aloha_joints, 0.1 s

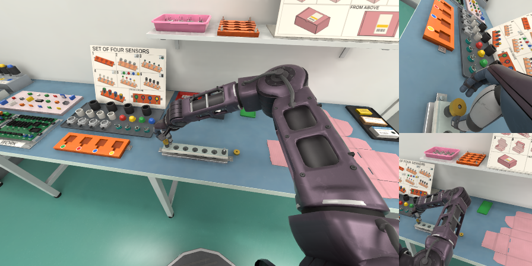R joints 101 19 -121 92 70 -33 49, 554 35 66, 0 0 -100, 77 64 0, 39, tips 9 13 104, 20 64 105, 6 64 105, -8 34 56, -18 33 50. Torso joints 601. Base. Head -12 46. Camera 130 -19 523, 68 -14 -72, -21 -98 0
[1.769, 0.338, -2.105, 1.602, 1.230, -0.582, 0.849, 0.48, 0.009, 0.013, 0.104, 0.020, 0.064, 0.105, 0.006, 0.064, 0.105, -0.008, 0.034, 0.056, -0.018, 0.033, 0.050, 0.601, 0.000, 0.000, 0.000, -0.209, 0.803]

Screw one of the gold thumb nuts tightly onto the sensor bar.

[1.772, 0.364, -2.103, 1.651, 1.186, -0.595, 0.891, 0.49, 0.014, 0.012, 0.104, 0.020, 0.065, 0.105, 0.006, 0.064, 0.105, -0.008, 0.034, 0.055, -0.018, 0.032, 0.050, 0.601, 0.000, 0.000, 0.000, -0.208, 0.803]
